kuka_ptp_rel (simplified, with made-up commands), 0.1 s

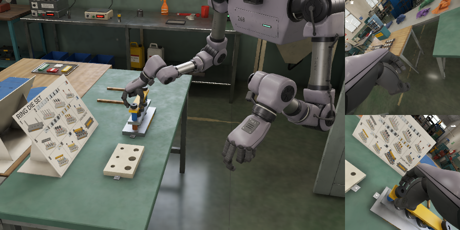R joints -20 18 109 -13 -64 54, 357 -419 155, -1 -1 -100, 76 -65 0, 40, tips 15 19 124, 23 74 126, 5 75 126, -12 42 60, -27 38 56. L joints -1 14 129 11 -91 8, 439 311 314, -1 0 -100, -100 0 1, 36, tips 15 -21 124, 23 -72 125, 5 -72 126, -11 -40 66, -27 -37 59. Torso joints 673. Base. Camera 1027 812 869, -51 -71 -48, -81 58 2

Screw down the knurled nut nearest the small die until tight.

R: PTP_REL {A1 -1.87, A2 5.20, A3 0.49, A4 9.97, A5 5.53, A6 -10.74}
R: GRIP(40.0)
R: SET_ring({ring_x 0.1, ring_y -0.3, ring_z 1.7})
R: SET_little({little_x -0.2, little_y 0.2, little_z 1.7})
L: GRIP(36.2)
